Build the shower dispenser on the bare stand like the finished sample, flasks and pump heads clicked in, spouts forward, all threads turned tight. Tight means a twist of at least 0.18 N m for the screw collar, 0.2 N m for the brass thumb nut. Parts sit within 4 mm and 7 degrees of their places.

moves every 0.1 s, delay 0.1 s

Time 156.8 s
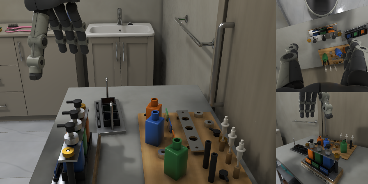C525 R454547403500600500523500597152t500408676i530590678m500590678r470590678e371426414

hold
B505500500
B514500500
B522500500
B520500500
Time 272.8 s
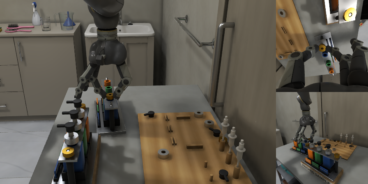C525 R479594453500600500402500521019t500478675i530598675m500521678r470599675e420466399

Rr500498501
Ri500498501r500498501
hold
hold
R500504501500500501500
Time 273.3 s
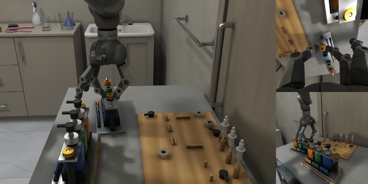C525 R479594453500600500402500521019t500478675i530595676m500521678r470595676e420466399

R501508501
R502509500500500501500
R501507500
R500505500
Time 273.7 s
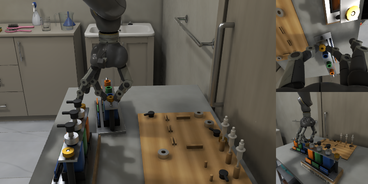C525 R479597453498600500402498521019t500478675i530595677m500521678r470595676e423468399

hold
R499501500
hold
hold
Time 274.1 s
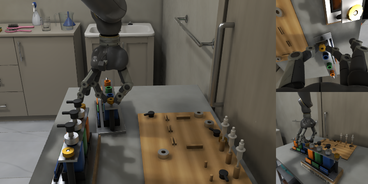C525 R479598453498600500402498521019t500478675i530595677m500521678r470595676e424468399

R500503500
R500506500500503500500
R500504500500518500500
R499501500500534500500
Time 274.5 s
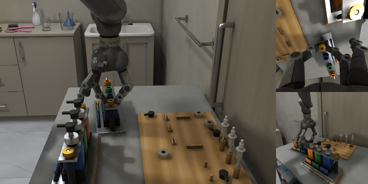C525 R479599453498600500403498523019t500478675i530595677m500521678r470595676e424469400

R499501500500542500500
R499501500500540500500
R499501500500525500500
hold
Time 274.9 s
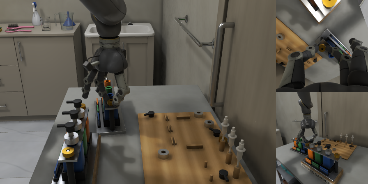C525 R479599453499600501430499572019t500478675i530595677m500521678r470595676e422466404

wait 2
Rt500507498m500490497
Rt500501500m500499500
R499500500t500498500m500501500
Rt500497500m500502500
Rt500496500m500503500
hold
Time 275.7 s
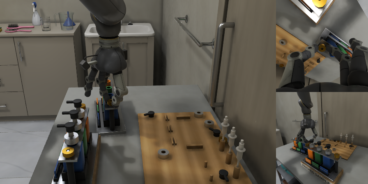C525 R479599453499600501436499577024t500475676i530595677m500523678r470595676e422466405

hold
Ri500513493r500513493
Ri500520488r500519489
R500498500i500522486r500523485
R500495500502500500500t500499500i500516489r500518488
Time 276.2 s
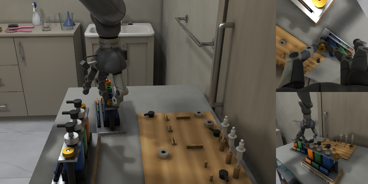C525 R479599453499600501435498576029t500473676i530609669m500525678r470608669e422466405

R500490500505500501500i500511491r500511492
R499489499505489501500i500507494r500506495
R499494500502470500500r500503497
R500500501500468500500r500502498
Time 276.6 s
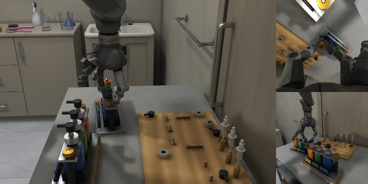C525 R479595453498600506426494567030t500472676i530623658m500525678r470623659e420465401

R501501501500484500500
Ri500501499
R499499499500500500500
hold
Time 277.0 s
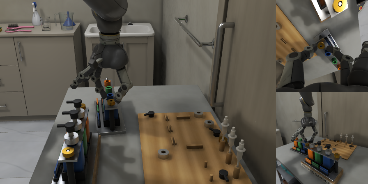C525 R479596454497600505413494548030t500472676i530624657m500525678r470624657e421467398

hold
R500506500t500505500m500494500
R500510500500504500500
R500508500500523501500t500505500
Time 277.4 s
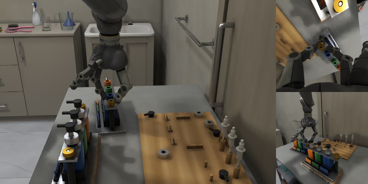C525 R478597453496600505413494549026t500474676i530625657m500523679r470624657e422467399

R500503500500542501500t500502499i500500501m500497498
R499500500500551501500t500505498i500496504m500492496r500496504
R499499500500553502500i500494506m500491496r500493506
R500500500500553502500t500509497i500493506m500489497r500493506
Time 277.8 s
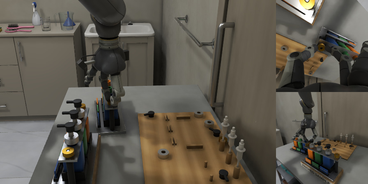C525 R479599453499600507460493591021t500475676i530623658m500519677r470623658e421465403

R500499500500553502500t500510497i500493505m500489497r500493505
R499499500500553502500i500495504m500488496r500493505
R499500500500553502500t500510497i500498501m500486495r500492506
R499500500500553502500t500511497i500501500m500485495r500492505
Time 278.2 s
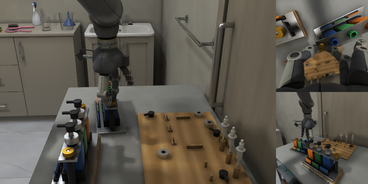C525 R479599453501600507539493592020t500476676i530612667m500519678r470614665e417462410

R499499500499553502500t500511496i500500499m500484494r500492505
R499500500499552502500t500512496i500501499m500483494r500494504
R499500500500552502500i500496502m500481493r500493504
R499500500500553502500t500513495i500492505m500480492r500494503
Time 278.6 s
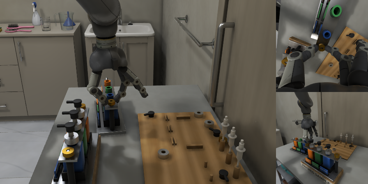C525 R479599453503600505594495535020t500477676i530611667m500519678r470606671e414460419

R499500500500553502500
R499500500500553502500i500492505r500495502
R499500500499553502500i500494503r500495502
R499500500499553503500e499501513
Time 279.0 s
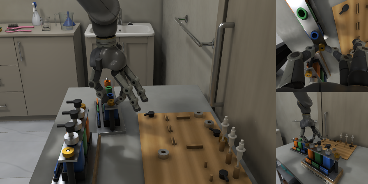C525 R479599453503600502589498455019t500477676i530602673m500519678r470599674e412459426

R499500500500554503500
R499500500500555502500i500496501r500498501
R499501500500555502500
R499501500500548502500i500496502
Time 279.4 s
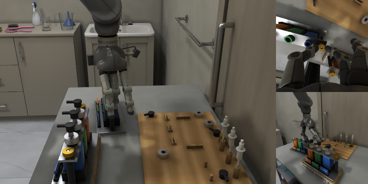C525 R479598453500600500526500404019t500478675i530597675m500519678r470595676e411460432

R499501500500527501500
hold
hold
R499497500499492500500t500511496m500482493
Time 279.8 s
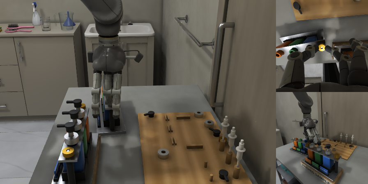C525 R479599453499600501492501400018t500478675i530595677m500519678r470594676e411460436

R499493500499482500500t500505498m500492497
R499494500500466499500t500499500m500501500
R500499501501452498500m500506502
R501500501501446498500
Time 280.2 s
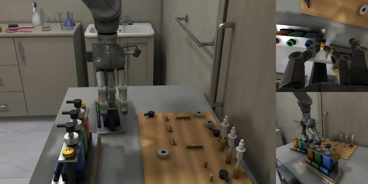C525 R479597453500600500529500404012t500481674i530594677m500516677r470594676e410459434

R501499500500446498500i500506497m500504501r500506497
R501499500500446498500
R500500500500446498500t500499501i500517491r500515492
R499500499500448499500t500499501i500518489r500516490
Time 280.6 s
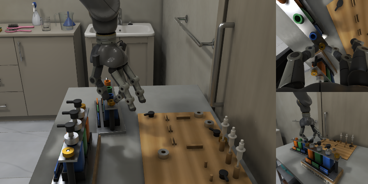C525 R479597453503600502591498458020t500478675i530599674m500521678r470599674e411458427

R500500499501449499500t500499501i500516489r500516490
R500500500501449499500i500512491r500513491
R500500500500449498500i500510492r500509493
R500500500500449498500i500507494r500508494
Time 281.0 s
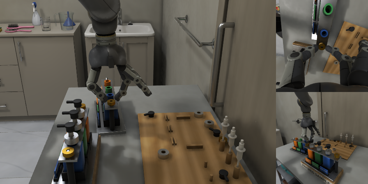C525 R479597453503600505594496535022t500476676i530619662m500521678r470618662e412459420

R500500500500449498500
R500500500501449499500i500502498
R500500500501449499500
R500500500500449498500
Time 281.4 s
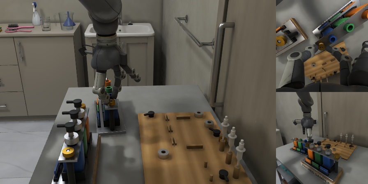C525 R479597454501600507541493591022t500476676i530624657m500521678r470625657e415460413

R499501500500448498500
R500500500500446498500
R501500499500446498500
R500500499500447498500
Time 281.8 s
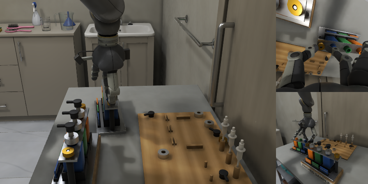C525 R479597454499600507461493592022t500476676i530624657m500521678r470624657e418463406

R499500500500447499500
R500500500500461499500
R500500500500483499500
R500500500
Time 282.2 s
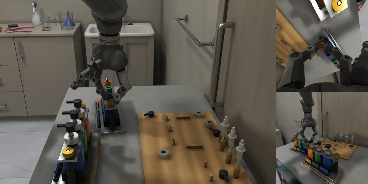C525 R479597453497600505413495549022t500476676i530624657m500521678r470624657e421466400

hold
Rt500501500m500499500
R500502500t500502499m500497499
R500506500t500507498i500496504m500490497r500498502
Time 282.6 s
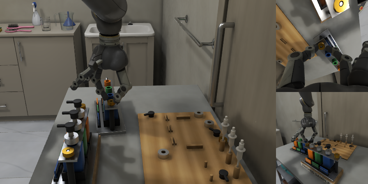C525 R479597453497600505413495548021t500477676i530624657m500521678r470624657e421466400

R500507500500514501500t500503499i500500501m500496499r500499500
R499504500500536502500t500504499i500496503m500495498r500498502
R498504500500550502500r500497502
R498504501500554502500i500497502r500499501
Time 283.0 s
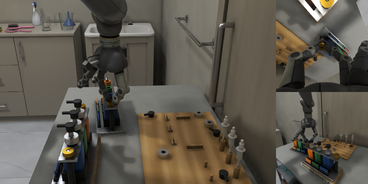C525 R479598453498600506435494576016t500479675i530620661m500518677r470621661e421466402

R498504501500554503500i500501499r500499501
R499504501500554503500m500496499
R499503501500553502500
R499503501500553502500
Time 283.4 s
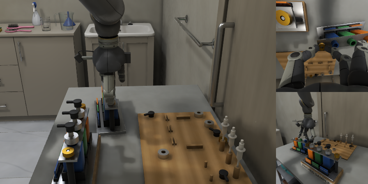C525 R479598453500600506511494599016t500479675i530615665m500518677r470619662e418463409

R499504501501554502500
R499503501500554502500
R499503501500554502500
R500503501500554502500
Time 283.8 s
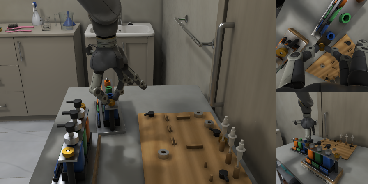C525 R479598453502600505580495560016t500479675i530615665m500518677r470619662e415460417

R500503500500553502500
R500503500500553502500
R499503500500554502500
R499503500499554502500
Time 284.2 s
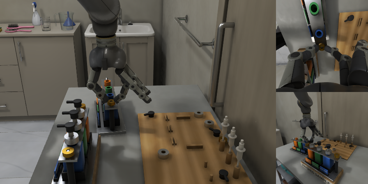C525 R479598453503600503599498483016t500479675i530615665m500518677r470619662e412459424

R499503500499554502500
R499503500500555502500
R499503500500556502500e500503513
R499503500500556502500
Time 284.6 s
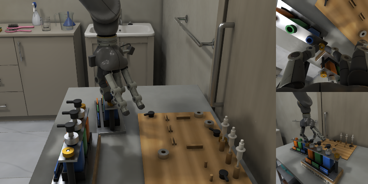C525 R479598453502600501554500416016t500479675i530615665m500518677r470619662e411459432

R499503500500554502500
R499503500500537502500
R499503500499515501500
hold
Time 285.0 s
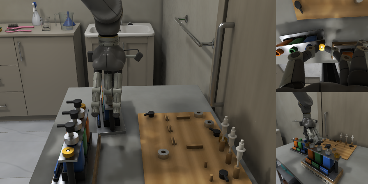C525 R479598453499600500493500400016t500479675i530615665m500518676r470619662e410460436

hold
R499499500500492500500i500504497r500499500
R499496500501482500500t500501500i500501499m500498500
R499497500501467499500t500499500i500501500m500501500r500501500
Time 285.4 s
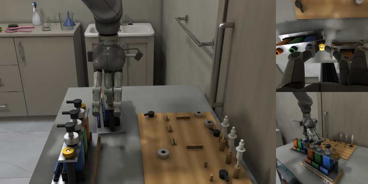C525 R479597453500600500501500400015t500480675i530616665m500518677r470618663e410460437

R500499500500453498500i500499501r500499501
R500499500500448498500t500498500i500501499r500500501
R500499500500447498500t500498501i500503497m500502501r500503498
R500499499500446498500i500506495m500502501r500505496
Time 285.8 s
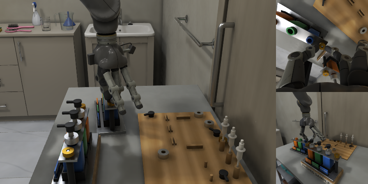C525 R479597453502600501565499424017t500478675i530616665m500519677r470618663e410459432

R500500500500446499500t500498501i500507494m500502501r500505496
R500501500501448499500i500506495m500502501r500504496
R500501500501449499500
R500500499500449498500r500503497
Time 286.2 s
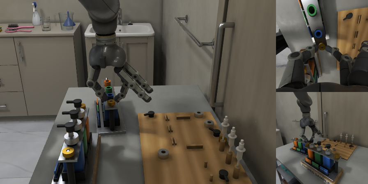C525 R479597453503600503600497496021t500477676i530623658m500521678r470622660e411459425

R500499500500449498500i500501499r500505496
R500500500500449498500
R501500500501449498500r500503497
R500500500501449499500
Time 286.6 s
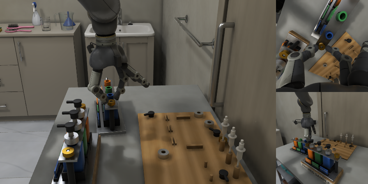C525 R479597454503600506573494568021t500477676i530624657m500521678r470625657e413459418

R500500500500449499500
R500500500500449498500
R500500500500448498500
R499500499500447498500
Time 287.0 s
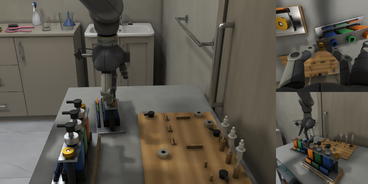C525 R479597454500600507502493600021t500477676i530625657m500521678r470625657e416461410

R500500499500446498500
R500500500500446499500
R500500500500447499500
R500501500500461499500
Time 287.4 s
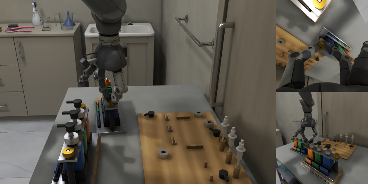C525 R479597453497600506427494568021t500477676i530625657m500521678r470625657e420465403

R500500500500483499500
hold
hold
R500501500t500501500m500499500
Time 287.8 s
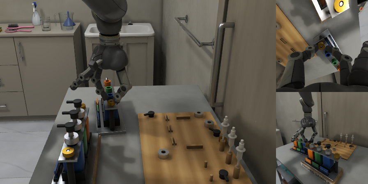C525 R479597453497600505412495548021t500477676i530625657m500521678r470625657e421466401

R500504500t500502499i500499501m500496499r500499501
R500507500500504500500t500507498i500495504m500490497r500495504
R499506500500523501500t500505499i500494505m500493498r500493506
R499504500500543502500i500494505r500492506
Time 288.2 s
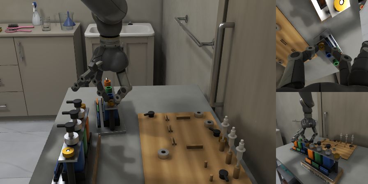C525 R479598453497600505416495554017t500479675i530622659m500519677r470622659e422467401

R499504500500552502500i500494505r500494505
R498504501500554502500i500495504r500496503
R498504501501554502500t500503499i500496503r500497502
R499504501501553503500
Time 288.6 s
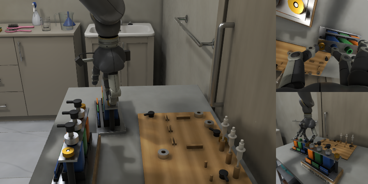C525 R479598453500600506479494597017t500479675i530616665m500519678r470615665e419463407

R499504501500553503500
R499504501500554502500
R499504501500554502500
R499504501500554502500
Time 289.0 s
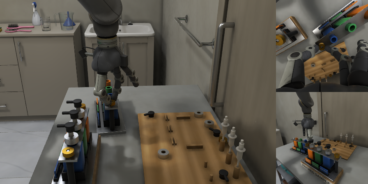C525 R479598453502600506556494582017t500479675i530614665m500519678r470613666e416461414

R499504501500553502500
R499504501500553502500
R499504501500554502500
R499504501500554502500
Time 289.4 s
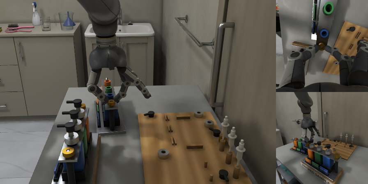C525 R479598453503600504599497516017t500479675i530614665m500519677r470613666e413459422

R499504501500554502500
R499504501500554502500
R499504501500554502500
R499504501499555502500
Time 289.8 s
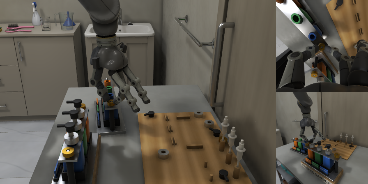C525 R479598453502600502579499438017t500479675i530614665m500519677r470613666e411459429

R499504501499556502500
R499504500500556502500
R499504500500549502500
R500504500500528502500
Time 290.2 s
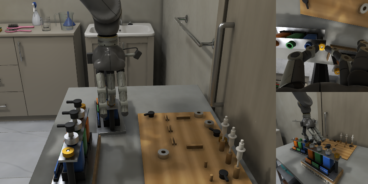C525 R479598453500600500507500400017t500479675i530614665m500519677r470613666e410460437

hold
R499504500500501500500
hold
hold
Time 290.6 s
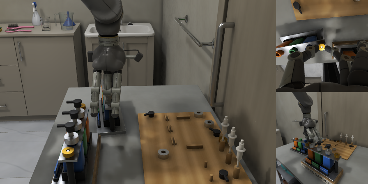C525 R479598453499600500492500400017t500479675i530614665m500519677r470613666e410460439

R499500500500492500500t500502500m500496499
R499496500500482500500t500501500m500499500
R500497500500467499500t500499500m500501500
R500499500500453498500t500499500
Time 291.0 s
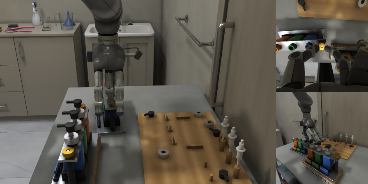C525 R479597453500600500512500401015t500480675i530614665m500518677r470613666e409460437

R500500500500447498500t500498500i500505496m500503500r500505497
R500499500500446498500t500498501i500507494m500502501r500508494
R500499500501446498500t500498501i500508493m500502501r500508494
R500500500501447499500t500498501i500506495r500506495
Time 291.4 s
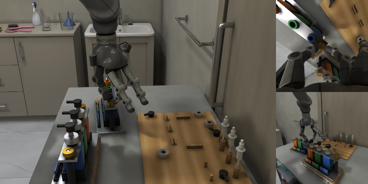C525 R479597453503600501580498440020t500478675i530619662m500521678r470619662e410459432

R500500499500448499500i500504497
R500500500500449498500r500502498
R500500500500449498500i500501499e506501481
R500500500500449498500r500501499
